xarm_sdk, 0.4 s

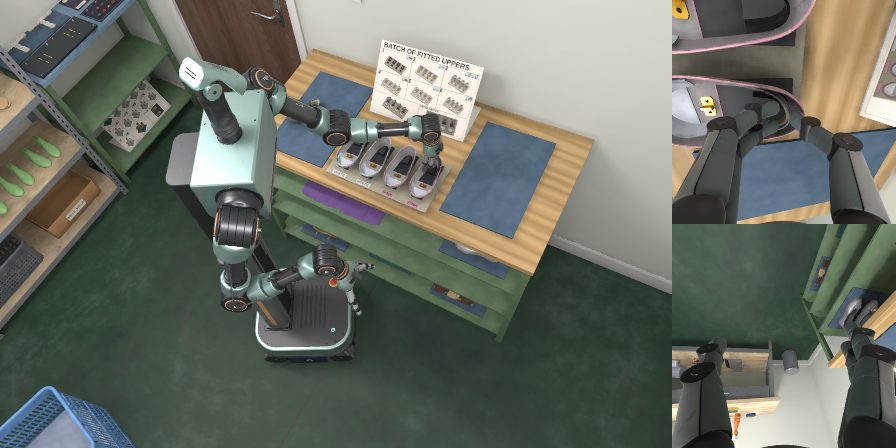R 362 -254 200, 37 0 -93, 26 96 10, 126, tips 0 -75 146, 12 74 147, -12 74 147. L 623 311 79, 9 15 -98, 52 84 17, 10, tips 0 15 145, 12 -13 146, -12 -13 146. Base. Camera 496 -884 1726, -13 49 -86, 99 2 -14
right.set_servo_cartesian([361.8, -253.9, 200.3, 173.9, 20.7, 162.8])
right.set_gripper_position(850)
right.move_thumb(0.0, -74.9, 145.6)
right.move_index(11.5, 73.6, 146.7)
right.move_middle(-11.5, 73.6, 146.7)
left.set_servo_cartesian([622.6, 311.3, 78.8, 170.0, 0.0, 148.1])
left.set_gripper_position(71)
left.move_thumb(0.0, 14.6, 145.1)
left.move_index(11.5, -13.0, 146.2)
left.move_middle(-11.5, -13.0, 146.3)
base.move(0.0, 0.0, 0.0)

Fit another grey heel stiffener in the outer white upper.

right.set_servo_cartesian([362.0, -254.0, 200.3, 173.9, 20.7, 162.8])
left.set_servo_cartesian([622.8, 311.6, 80.7, 170.0, 0.0, 148.1])
left.set_gripper_position(94)
left.move_thumb(0.0, 15.2, 145.0)
left.move_index(11.5, -14.8, 146.2)
left.move_middle(-11.5, -14.9, 146.3)
